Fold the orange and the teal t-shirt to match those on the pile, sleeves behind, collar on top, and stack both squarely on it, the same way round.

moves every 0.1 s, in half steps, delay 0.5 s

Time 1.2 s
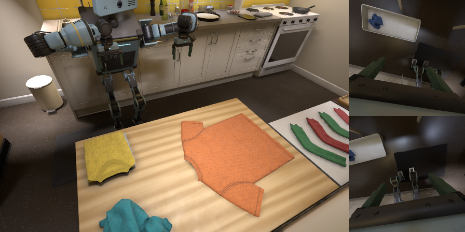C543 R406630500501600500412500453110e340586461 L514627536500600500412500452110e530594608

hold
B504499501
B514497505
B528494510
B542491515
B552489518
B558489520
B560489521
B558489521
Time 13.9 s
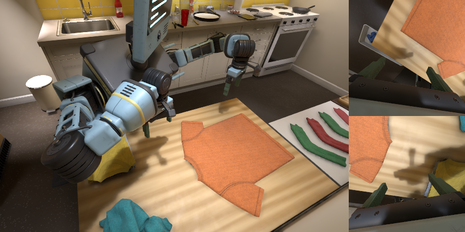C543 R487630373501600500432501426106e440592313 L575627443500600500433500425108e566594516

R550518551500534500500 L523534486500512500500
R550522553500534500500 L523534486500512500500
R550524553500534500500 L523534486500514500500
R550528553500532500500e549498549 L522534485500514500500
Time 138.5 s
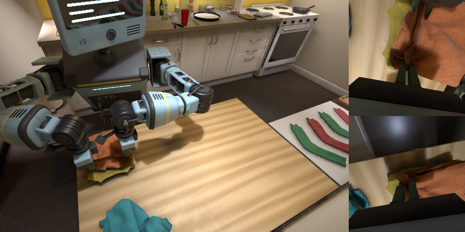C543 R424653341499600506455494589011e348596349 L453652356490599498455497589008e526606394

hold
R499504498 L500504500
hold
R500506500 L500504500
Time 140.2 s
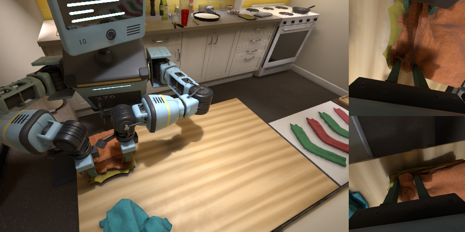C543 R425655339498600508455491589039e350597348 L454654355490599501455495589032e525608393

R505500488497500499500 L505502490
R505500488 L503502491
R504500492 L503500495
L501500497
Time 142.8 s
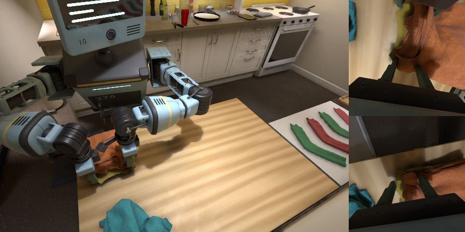C543 R427655335499600506455494589060e352597348 L456653351490600500455496589050e525608393

R503478495497500499500 L517464501
R503480495 L520464504
R501480497497500499500 L526464509
R501482497 L528466510
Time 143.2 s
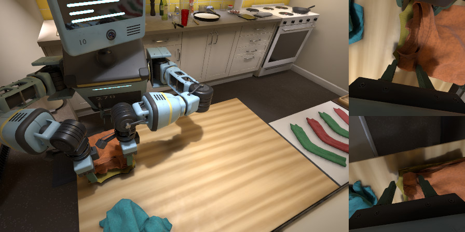C543 R428651334501600504455497589060e352596348 L457649350492600497455499589050e525605393

R501484497e501484504 L527470512
R501488497 L522476510
L513486507
hold
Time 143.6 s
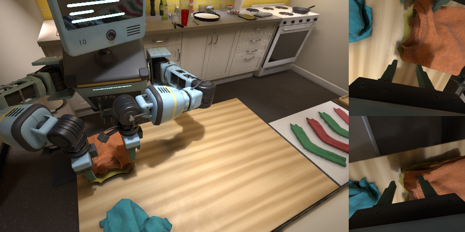C543 R428646333501600502455499589060e352594348 L461641350492600497455499589050e527601395

R500500500 L500500500
hold
R500502500
R499516504
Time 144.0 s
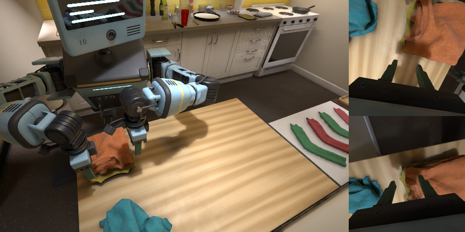C543 R429643333501600501455500589060e352591349 L466635353492600497455499589050e531598398

R499532509
R499536509
R499530504
R502522499
R505516494
R508512485
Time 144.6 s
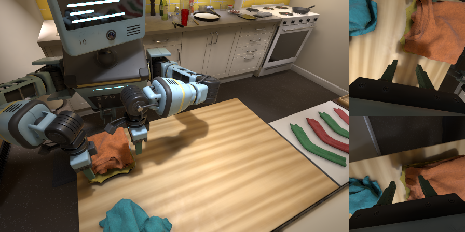C543 R429645333501600501455500589060e352592349 L466635353492600497455499590050e531598398

R512508477
R514506477
R512504477
R512502477
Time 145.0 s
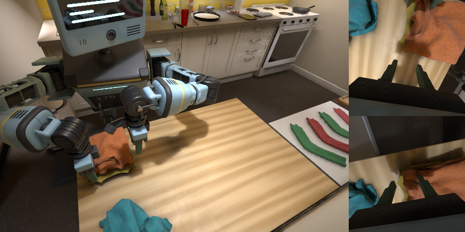C543 R429651334501600501455500589060e352595348 L466635353492600497455499589050e531598398

R512502477
R512502479
R512502479
R512502477
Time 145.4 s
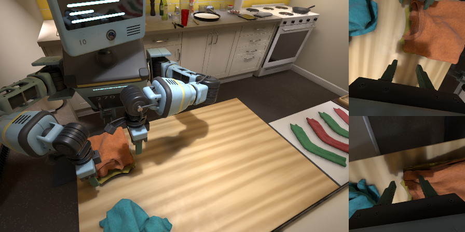C543 R431653330501600501455499589060e355596348 L466635353492600497455499589050e531598398

R510500478
R512490477
R512478479
R511468482
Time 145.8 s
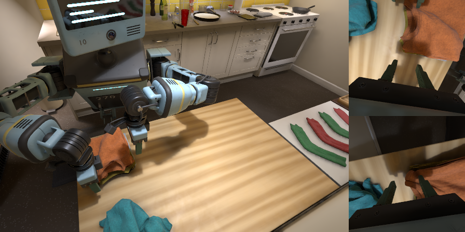C543 R433653326501600501455499589060e358597347 L466635353492600497455499589050e531598398

R508462487
R503458491
R501454491
R500446494
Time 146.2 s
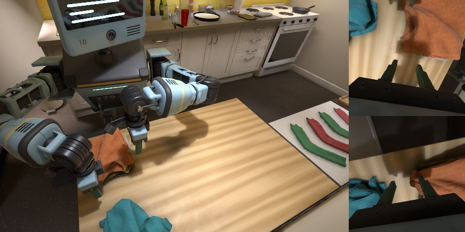C543 R436653321501600501455499589060e362598347 L466635353492600497455499589050e531598398

R501446496
R499466498e504474507
R500488500e499488504
hold
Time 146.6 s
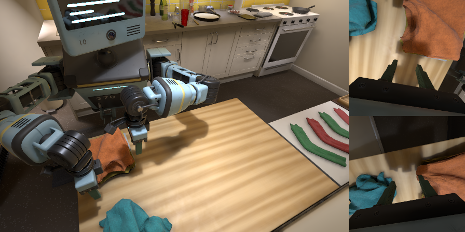C543 R437645318501600501455499589060e365595348 L466635353492600497455499589050e531598398

R500502500
R499500503
R488500516 L500500500
R479502532
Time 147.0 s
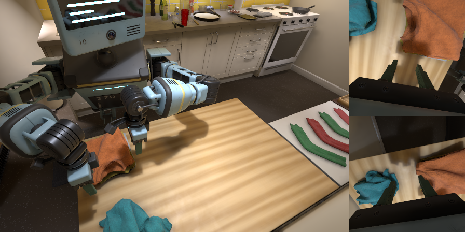C543 R437635317501600501455500589060e367589349 L466635353492600497455499589050e531598398

R470504545
R465506555
R462508560500498500500
R461512563
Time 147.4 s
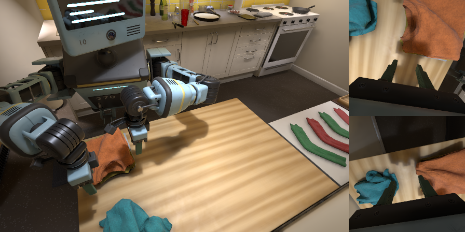C543 R437635317501600501455500589060e367589349 L466635353492600497455499589050e531598398

R460514565502498499500
R458516566502498499500e444500509
R457522568500496500500e449502510
R457526568501496502500e453502511
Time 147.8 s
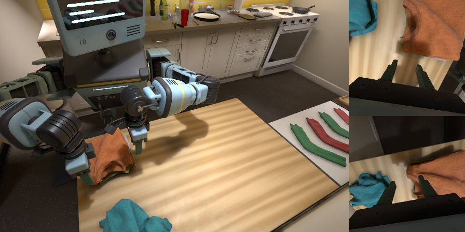C543 R432636326501600501455500589060e357589349 L466635353492600497455499590050e531598398

R462530558503496501500
R468532546502496499500
R482534529
R492532515
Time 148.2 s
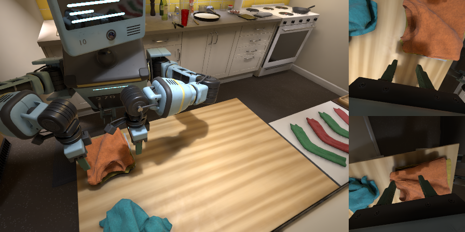C543 R423639340502600501453500588060e345589351 L466635353492600497455499589050e531598398

R497530505501500502500
R499528503
R501526502
R500522500
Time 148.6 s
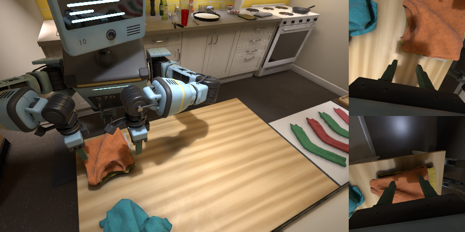C543 R415645352502600501451500587060e336591353 L466635353492600497455499589050e531598398

R500512500
hold
R500502500
hold
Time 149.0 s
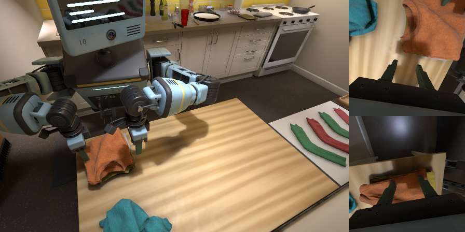C543 R414651355501600501450500587060e335594352 L466635353492600497455499589050e531598398

hold
R499500504500502500500
R501500508500504500500
R502502512500506500500
R502502514500506500500
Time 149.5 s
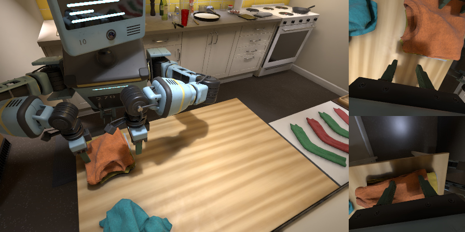C543 R414654355501600501450500587060e335596352 L466635353492600497455499589050e531598398

R502502514500506500500
R502500514500506500500
R502500512500506500500
R501502510500506500500
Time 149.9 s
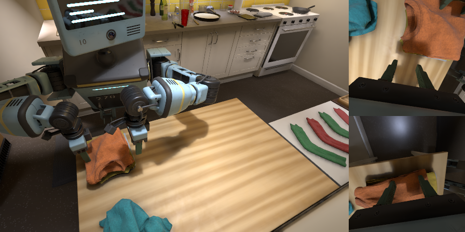C543 R414654356501600501452500588060e335596352 L466635353492600497455499590050e531598398

hold
hold
R501500502
hold
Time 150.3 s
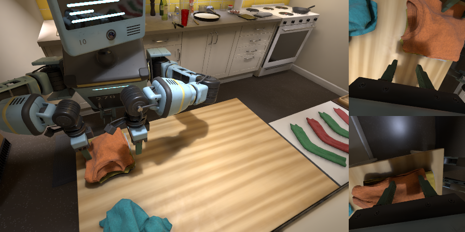C543 R414654359501600501456500590060e336596352 L466635353492600497455499589050e531598398

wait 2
R500492500
R500484500
R500478500
R500472500e497480505
R501466497
R503464495
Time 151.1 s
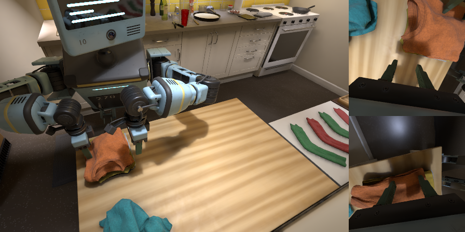C543 R414654360501600501458500591060e336595351 L466635353492600497455499589050e531598398

R507458487500496500500
R511454475500492500500
R520452456500488500500
R526452442500484500500
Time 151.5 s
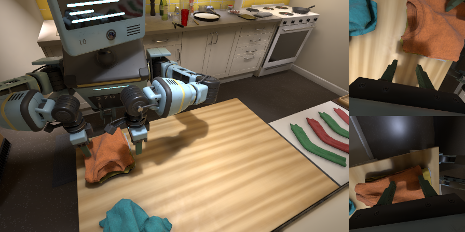C543 R414650360501600501458500591060e336593352 L466635353492600497455499589050e531598398

R530458436500482500500e532484496
R531466438500480500500
R527474441500478500500
R526480442498478501500
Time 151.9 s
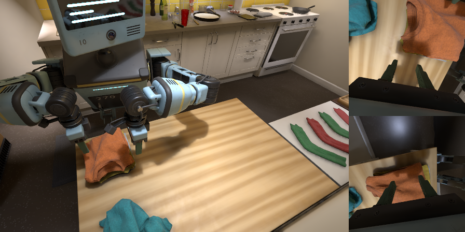C543 R416641357501600501455500589060e337589353 L466635353492600497455499589050e531598398

R524484444498478501500
R524488448498478501500
R522492455498480501500
R518494463498484501500
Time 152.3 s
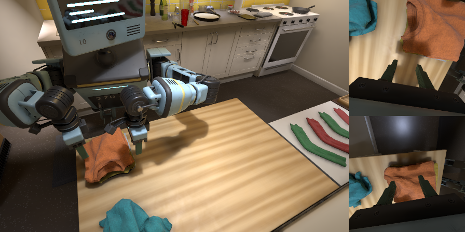C543 R421632344501600501444499583060e344586352 L466635353492600497455499589050e531598398

R510498478498490501500
hold
R500500500
hold
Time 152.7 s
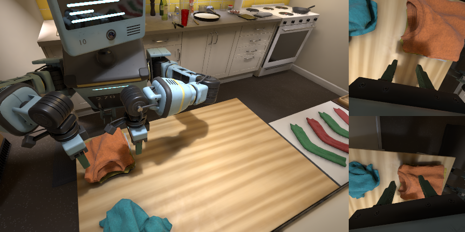C543 R427628332500600501431499572060e352586350 L466635353492600497455499589050e531598398

B501500501
B509504502
B522510505
B536516509
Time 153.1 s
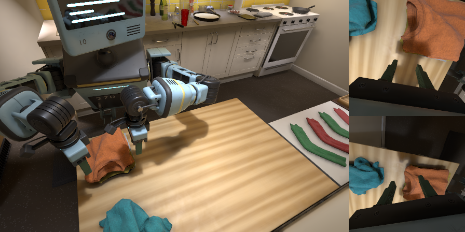C543 R429628327499600500425499567060e357587350 L466635353492600497455499590050e531598398

B544519511
L503502497500500500500 B543518510
B533514508
B518508505
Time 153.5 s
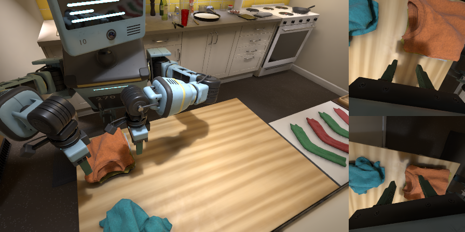C543 R431627326500600500425500566060e358587349 L468634352492600496455500589050e532598398

hold
hold
R497498503499500498500
hold
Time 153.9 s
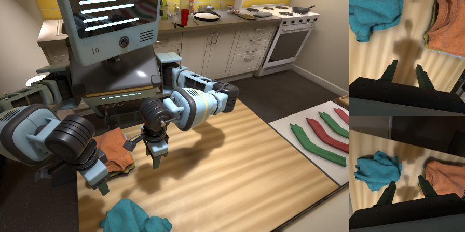C543 R448628310499600500423499564060e373587333 L484635337492600496452499588050e546598387

hold
hold
L500500500
hold
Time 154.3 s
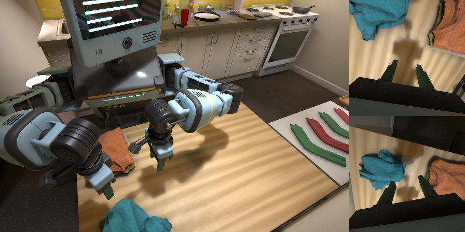C543 R450627309500600500423500564060e377587329 L486635337492600496452500588050e550598384

hold
R500500500500498500476 L500500500500498500510
R500504500498494501500 L502502493498494501500
R498506501497488503500 L505504488499488503500
R498510501497482503500 L507506483499482504500
